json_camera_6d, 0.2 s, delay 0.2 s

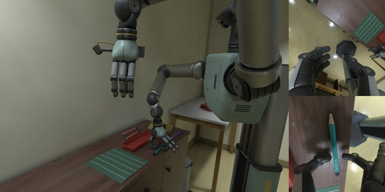R 94 324 1151, 9 99 13, 87 -2 -49, 24, tips 0 -22 129, 23 103 129, 0 20 131, -23 103 129. L -59 -18 576, -5 98 20, 7 -20 98, 36, tips 0 28 145, 23 -26 147, 0 -26 147, -23 -26 147. Base. Camera 1359, 5 -98 -21
{"right": {"position": [0.094, 0.324, 1.151], "rotation": [0.482, -0.158, 0.862, 0.871, -0.020, -0.491], "gripper": 0.024, "thumb": [0.000, -0.022, 0.129], "index": [0.023, 0.103, 0.129], "middle": [0.000, 0.020, 0.131], "ring": [-0.023, 0.103, 0.129]}, "left": {"position": [-0.059, -0.018, 0.576], "rotation": [-0.996, -0.065, 0.054, 0.066, -0.201, 0.977], "gripper": 0.036, "thumb": [0.000, 0.028, 0.145], "index": [0.023, -0.026, 0.147], "middle": [0.000, -0.026, 0.147], "ring": [-0.023, -0.026, 0.147]}, "base": [0.000, 0.000, 0.000]}

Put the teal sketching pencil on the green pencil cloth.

{"right": {"position": [0.094, 0.335, 1.153], "rotation": [0.482, -0.158, 0.862, 0.871, -0.019, -0.490], "gripper": 0.024, "thumb": [0.000, -0.022, 0.129], "index": [0.023, 0.103, 0.129], "middle": [0.000, 0.020, 0.131], "ring": [-0.023, 0.103, 0.129]}, "left": {"position": [-0.059, -0.018, 0.576], "rotation": [-0.996, -0.066, 0.054, 0.066, -0.201, 0.977], "gripper": 0.037, "thumb": [0.000, 0.028, 0.145], "index": [0.023, -0.026, 0.147], "middle": [0.000, -0.026, 0.147], "ring": [-0.023, -0.026, 0.147]}, "base": [0.000, 0.000, 0.000]}
